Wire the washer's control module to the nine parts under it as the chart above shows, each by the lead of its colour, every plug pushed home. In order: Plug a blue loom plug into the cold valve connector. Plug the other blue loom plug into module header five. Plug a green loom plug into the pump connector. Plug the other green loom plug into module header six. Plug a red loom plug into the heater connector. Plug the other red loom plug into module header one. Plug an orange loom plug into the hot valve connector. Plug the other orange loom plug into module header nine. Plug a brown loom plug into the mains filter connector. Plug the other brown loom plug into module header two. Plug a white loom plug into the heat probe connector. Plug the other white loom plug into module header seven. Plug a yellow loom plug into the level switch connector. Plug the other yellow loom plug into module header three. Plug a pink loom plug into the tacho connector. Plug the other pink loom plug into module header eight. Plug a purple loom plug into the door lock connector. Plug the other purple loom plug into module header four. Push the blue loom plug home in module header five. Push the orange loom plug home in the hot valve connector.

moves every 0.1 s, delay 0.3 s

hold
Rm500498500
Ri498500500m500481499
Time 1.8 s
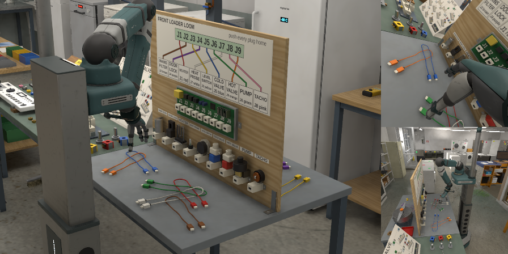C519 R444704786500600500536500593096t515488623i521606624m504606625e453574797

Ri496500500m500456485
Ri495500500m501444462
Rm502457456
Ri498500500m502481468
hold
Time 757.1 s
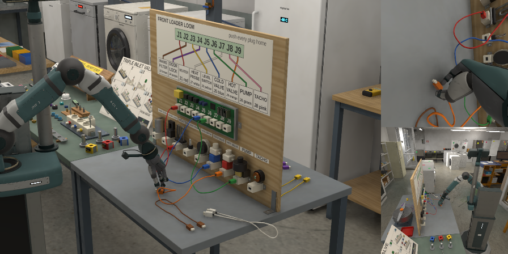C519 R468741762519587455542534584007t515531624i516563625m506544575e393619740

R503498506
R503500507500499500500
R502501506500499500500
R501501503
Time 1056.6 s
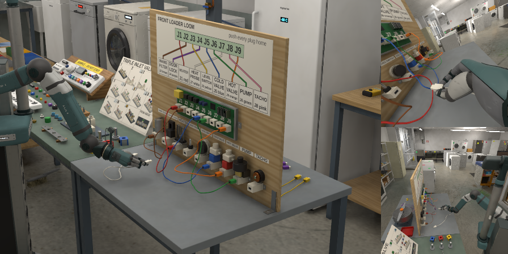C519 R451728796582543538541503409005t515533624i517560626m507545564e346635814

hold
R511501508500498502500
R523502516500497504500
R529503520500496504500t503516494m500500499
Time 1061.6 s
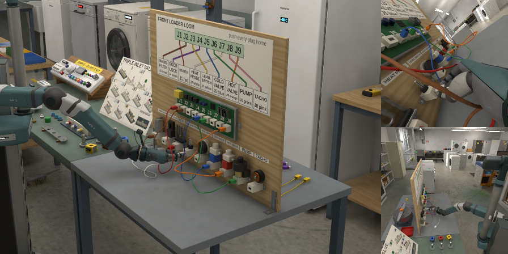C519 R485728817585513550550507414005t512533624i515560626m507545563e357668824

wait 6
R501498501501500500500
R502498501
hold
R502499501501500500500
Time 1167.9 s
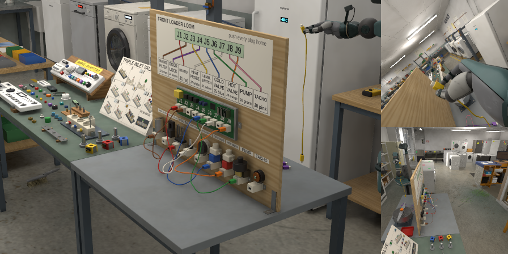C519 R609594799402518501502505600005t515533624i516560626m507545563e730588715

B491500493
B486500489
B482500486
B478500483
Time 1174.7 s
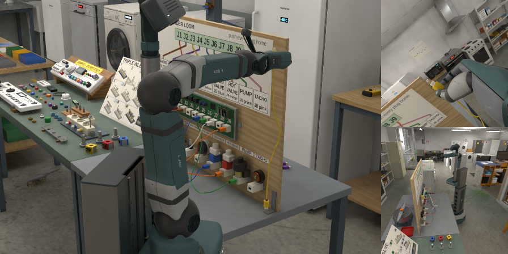C519 R562594684499518598600505500005t516532624i516560625m507545563e480588562

hold
hold
hold
hold
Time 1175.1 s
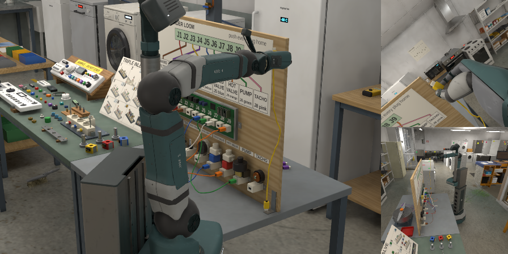C519 R562594684499518598600505500005t516532624i516560625m507545563e480588562

hold
hold
hold
hold
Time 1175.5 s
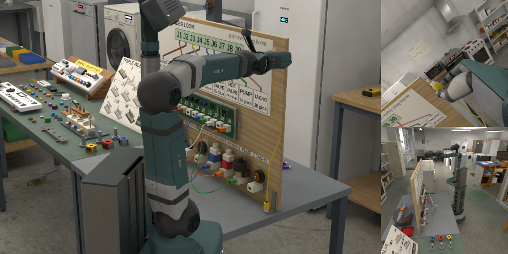C519 R562594684499518598600505500005t516532624i516560625m507545563e480588562

hold
hold
hold
hold
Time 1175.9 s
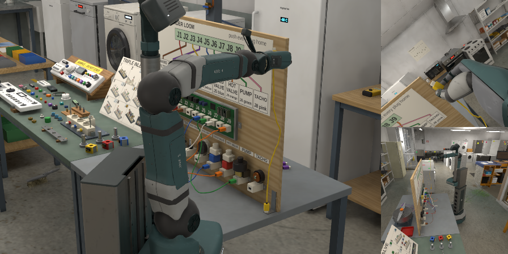C519 R562594684499518598600505500005t516532624i516560625m507545563e480588562

hold
hold
hold
hold
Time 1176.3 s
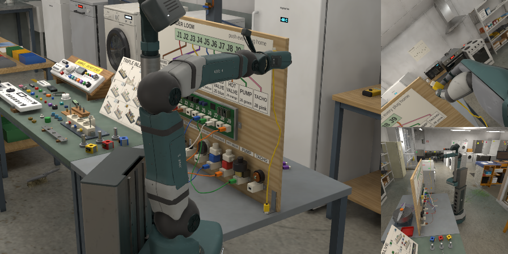C519 R562594684499518598600505500005t516532624i516560625m507545563e480588562

hold
hold
Rt500515496i502484494 B498500499
B492500494
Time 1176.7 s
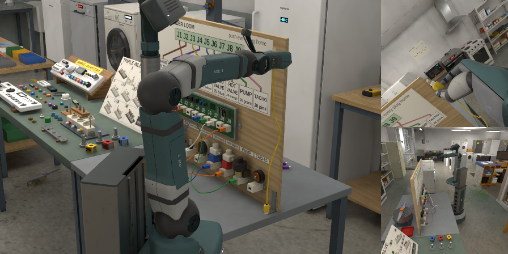C519 R562594684499518598600505500005t516532624i516560625m507545563e480588562

B483500486
B472501478
B462501470
R499499500 B453501464
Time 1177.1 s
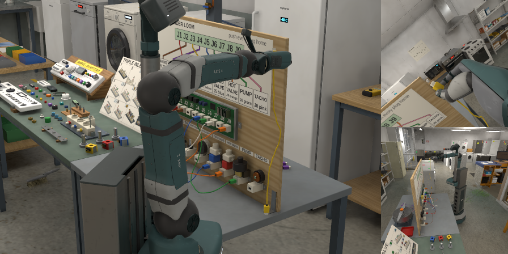C519 R562594684500518598600505499005t515532624i516560625m507545563e478588562

B446502458
B440502452
R499500499 B436503449
B434503446
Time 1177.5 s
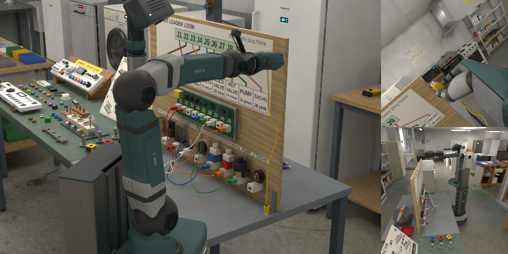C519 R557594681507518598600505492005t515532625i516560625m507545563e462588567

B432503445
B433503446
B436503447
B441503451
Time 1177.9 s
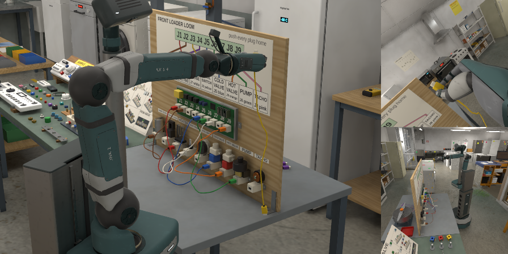C519 R545594675524518595597505475005t515532625i516560625m507545563e435588578

B447503457
B454502464
B462501471
R501500500t503515495 B471501478
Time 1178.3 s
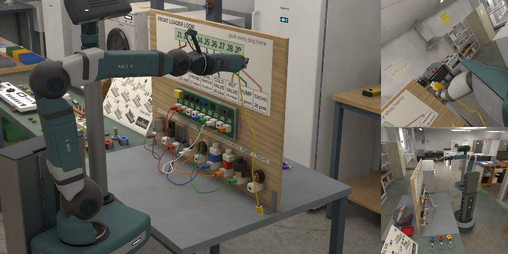C519 R535594673537518591592505461005t515532625i516560625m507545563e409588593

B482501485
R502501499 B492501494
B497501498
B495501497
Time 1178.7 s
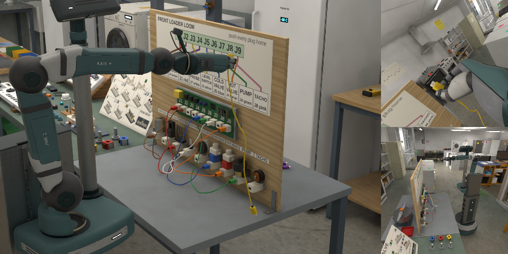C519 R526594672547518586587505451005t515532625i516560625m507545563e395588605

B489501495
B483501495
B478501496
B474501496
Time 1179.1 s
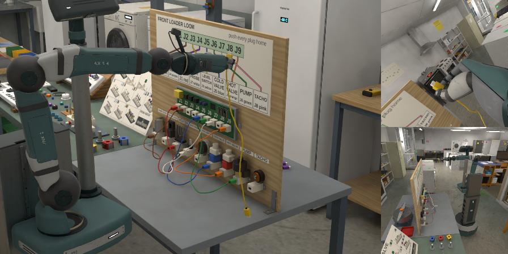C519 R525595672548518586587505450005t516532624i516560625m507545563e393588607

B470501495
B465501494
B461500493
R499499501 B457500492
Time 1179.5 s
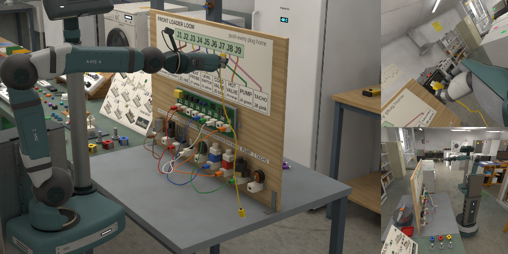C519 R520595676550518584585505448005t516532624i516560625m507545563e386588614

B453500490
Rt501515495 B448501488
B445501487
B442501486
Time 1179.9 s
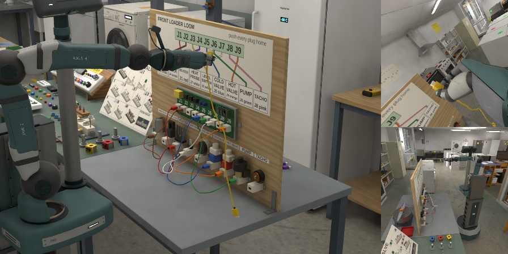C519 R510594684553518583584505446005t516532624i516560625m507545563e374588626

B440500486
B437501485
B434501482
B432501482
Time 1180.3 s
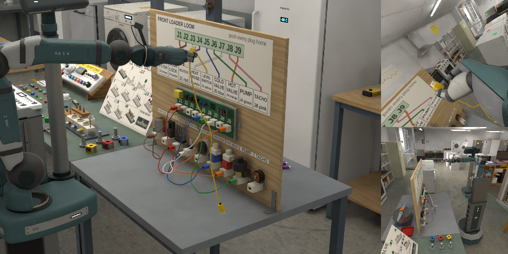C519 R498594695556518581581505442005t515532624i516560625m507545563e358588645

B430501482
B428501481
B427501481
R500500500 B426501480
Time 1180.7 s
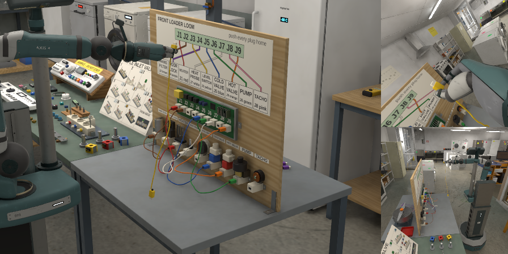C519 R481594712561518577578505437005t515532624i516560625m507545563e340588668

B425501479
B425501479
B425501478
B426501478
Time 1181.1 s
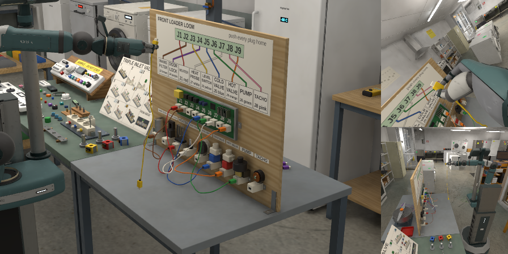C519 R466594728565518574574505433005t515532624i516560625m507545563e321588694

R500500499 B427501479
B428501479
B428501479
B430501480
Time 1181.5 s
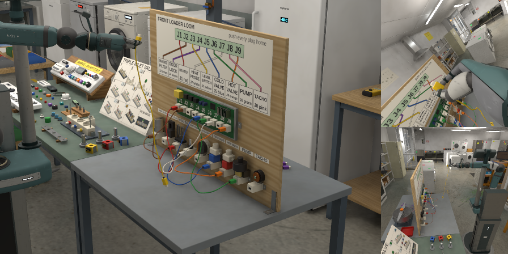C519 R449594749570518569569505428005t515532624i516560625m507545563e304588723

B432501481
B435501481
B437501482
B440501483
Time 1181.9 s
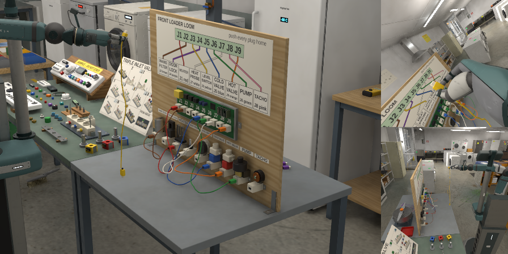C519 R435594769574518565565505424005t515532624i516560625m507545563e288588751

B443501484
B447501485
B450501486
B454501488
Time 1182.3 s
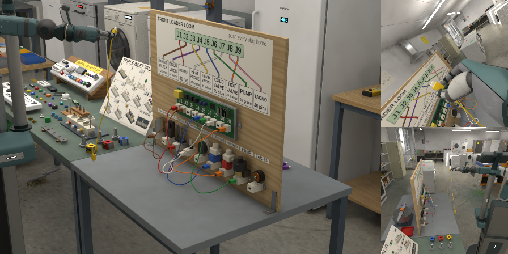C519 R424594786578518560561505421005t515532624i516560625m507545563e277588777

B458501489
B462501490
B466501491
R500500500 B471500493
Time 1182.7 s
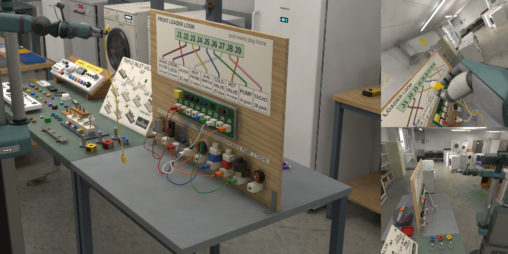C519 R416594799580518557557505418005t515532624i516560625m507545563e268588798

B476500495
B480500495
B485500495
B490500496
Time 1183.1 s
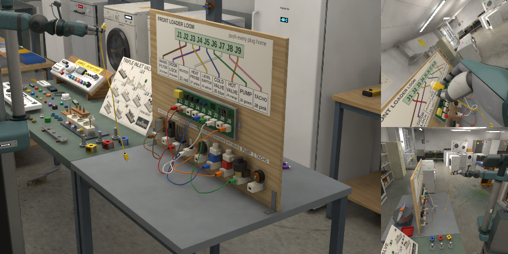C519 R410594812582518554555505416005t515532624i516560625m507545563e263588813

hold
hold
hold
hold
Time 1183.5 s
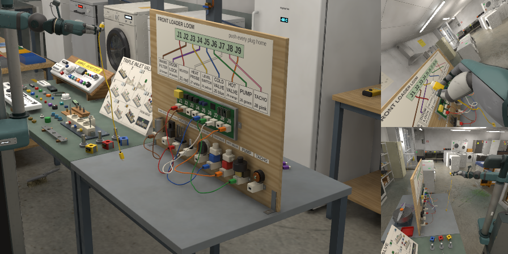C519 R408594817582518554554505416005t515532624i516560625m507545563e261588819

hold
B500500500
hold
hold
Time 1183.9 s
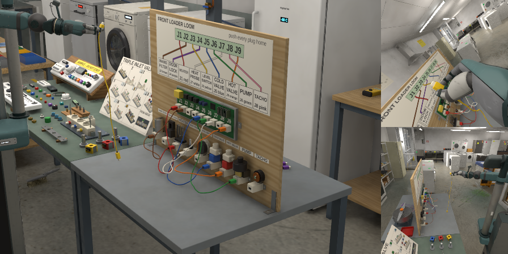C519 R408594816583518554554505416005t515532624i516560625m507545563e261588820

hold
hold
hold
hold
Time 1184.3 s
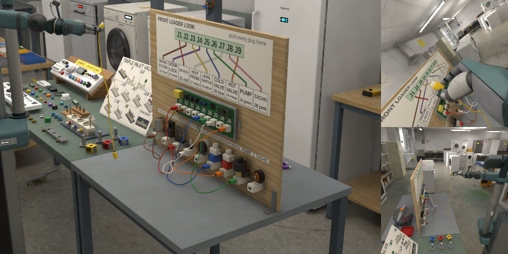C519 R408594816583518554554505416005t515532624i516560625m507545563e261588820

hold
hold
hold
hold
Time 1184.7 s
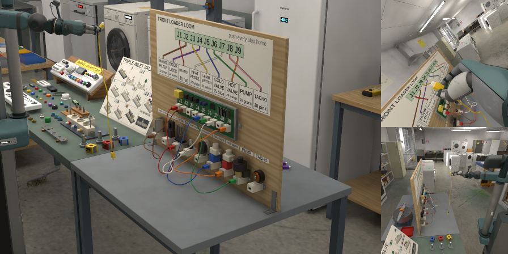C519 R408594816583518554554505416005t515532624i516560625m507545563e261588820

hold
hold
hold
hold
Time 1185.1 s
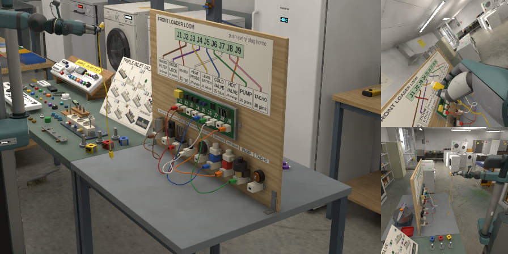C519 R408594816583518554554505416005t515532624i516560625m507545563e261588820

hold
hold
hold
hold
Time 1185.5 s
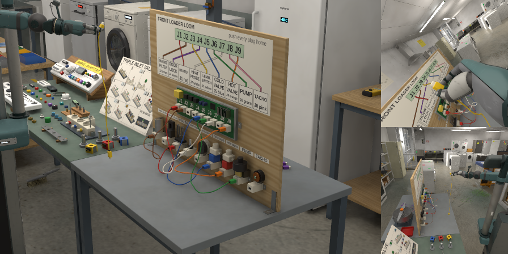C519 R408594816583518554554505416005t515532624i516560625m507545563e261588820

hold
hold
hold
hold
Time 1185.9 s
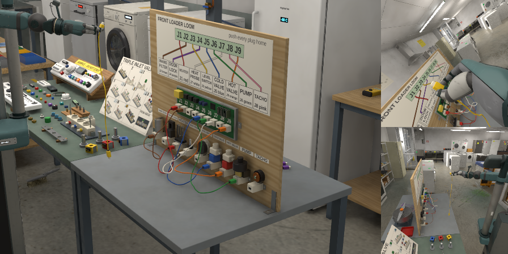C519 R408594816583518554554505416005t515532624i516560625m507545563e261588820

hold
hold
hold
hold
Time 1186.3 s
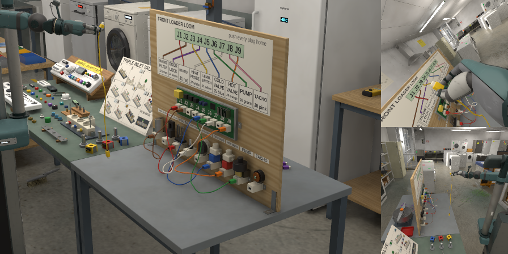C519 R408594816583518554554505416005t515532624i516560625m507545563e261588820

hold
hold
hold
hold
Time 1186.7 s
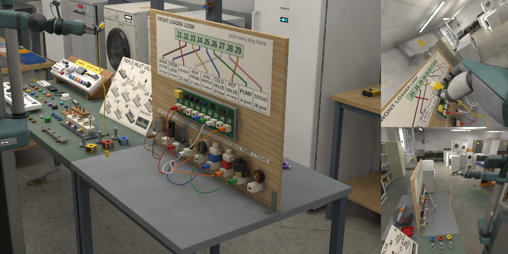C519 R408594816583518554554505416005t515532624i516560625m507545563e261588820

hold
hold
hold
hold
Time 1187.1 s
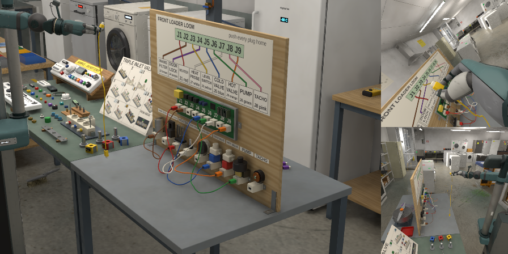C519 R408594816583518554554505416005t515532624i516560625m507545563e261588820

hold
hold
hold
hold
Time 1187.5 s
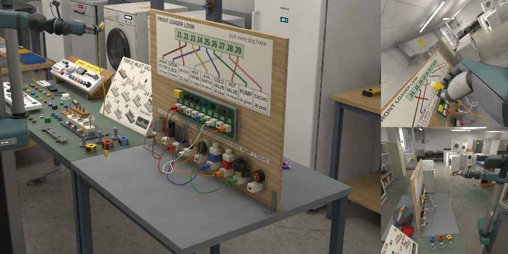C519 R408594816583518554554505416005t515532624i516560625m507545563e261588820

hold
hold
hold
hold
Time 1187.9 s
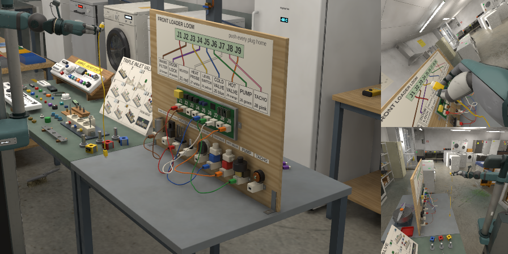C519 R408594816583518554554505416005t515532624i516560625m507545563e261588820

hold
hold
B500500502
B501500511
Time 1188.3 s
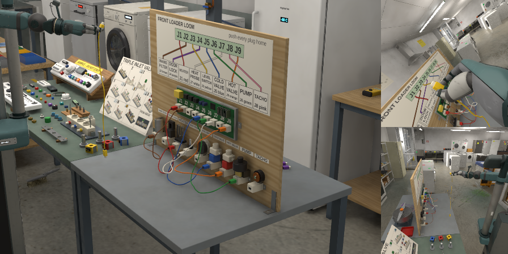C519 R408594816583518554554505416005t515532624i516560625m507545563e261588820

B502500528
R500500501 B502500545
B503500558
R500500501500500500500t500515495 B504500563
R500500500 B504500562
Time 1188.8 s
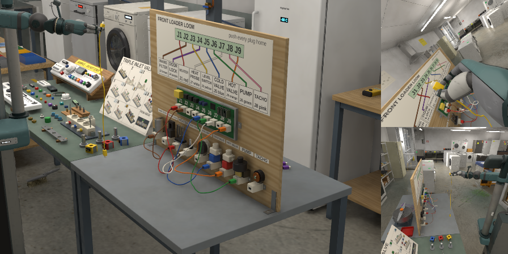C519 R409594819581518555555505417005t515532624i516560625m507545563e261588819

B503500554
B502500543
B501500526
R500500499
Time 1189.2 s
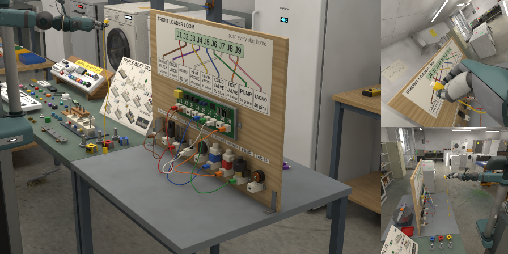C519 R409595845569518570571505429005t514532624i516560625m507545563e265588816

R500500498
hold
hold
hold
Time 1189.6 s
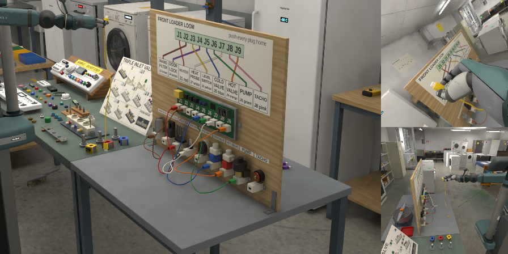C519 R408595857562518576577505436005t514532624i516560625m507545563e266588815

hold
Rt503515495
hold
hold
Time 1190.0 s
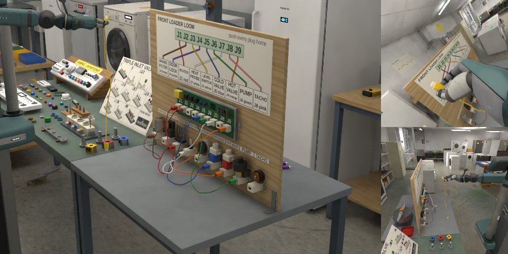C519 R408595856563518576576505436005t514532624i516560625m507545563e266588815

hold
hold
hold
hold
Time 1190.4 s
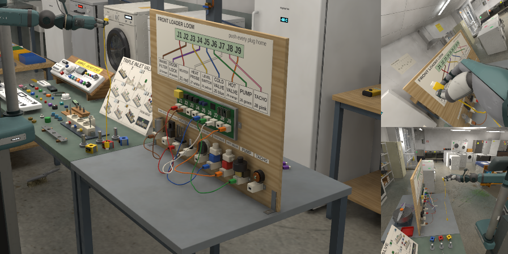C519 R408595856563518576576505436005t515532624i516560625m507545563e266588815

hold
hold
hold
hold
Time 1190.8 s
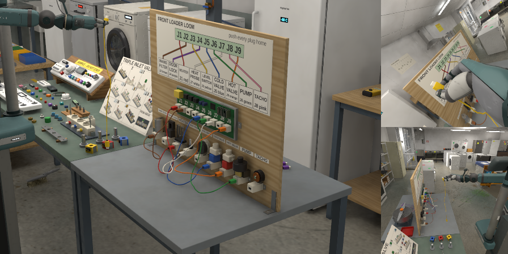C519 R408595856563518576576505436005t515532624i516560625m507545563e266588815

hold
hold
hold
hold
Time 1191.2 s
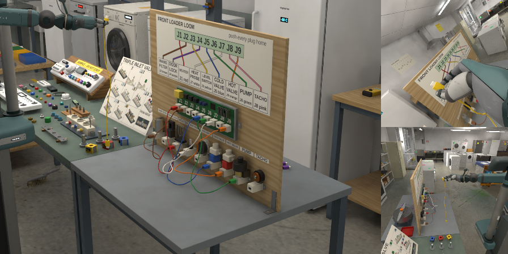C519 R408595856563518576576505436005t515532624i516560625m507545563e266588815

hold
hold
hold
hold
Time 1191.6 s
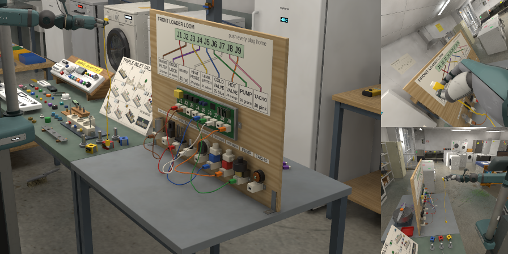C519 R408595856563518576576505436005t515532624i516560625m507545563e266588815

hold
hold
hold
hold
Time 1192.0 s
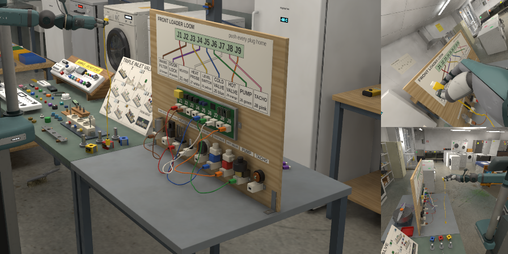C519 R408595856563518576576505436005t515532624i516560625m507545563e266588815

hold
hold
hold
hold
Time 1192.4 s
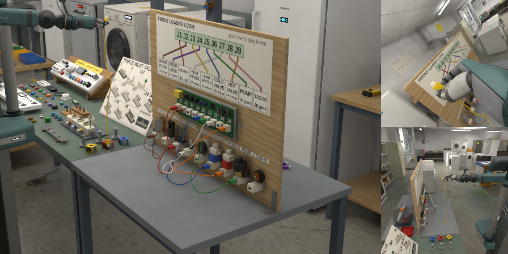C519 R408595856563518576576505436005t515532624i516560625m507545563e266588815

hold
hold
hold
hold
